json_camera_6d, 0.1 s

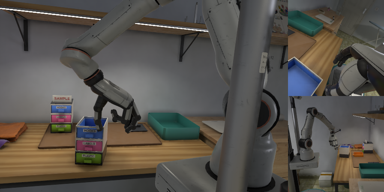R -108 110 817, -12 93 36, 97 3 25, 79, tips 21 16 177, 34 116 178, 9 116 178, -14 57 94, -30 55 85. Base. Camera 421, 7 -98 -17
{"arm": {"position": [-0.108, 0.110, 0.817], "rotation": [-0.217, -0.376, 0.901, 0.968, 0.033, 0.247], "gripper": 0.079, "thumb": [0.021, 0.016, 0.177], "index": [0.034, 0.116, 0.178], "middle": [0.009, 0.116, 0.178], "ring": [-0.014, 0.057, 0.094], "little": [-0.030, 0.055, 0.085]}, "base": [0.000, 0.000, 0.000]}

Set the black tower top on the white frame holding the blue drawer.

{"arm": {"position": [-0.084, 0.088, 0.831], "rotation": [-0.365, -0.344, 0.865, 0.922, -0.005, 0.387], "gripper": 0.060, "thumb": [0.021, 0.026, 0.177], "index": [0.034, 0.104, 0.178], "middle": [0.009, 0.104, 0.178], "ring": [-0.014, 0.057, 0.094], "little": [-0.030, 0.055, 0.085]}, "base": [0.000, 0.000, 0.000]}
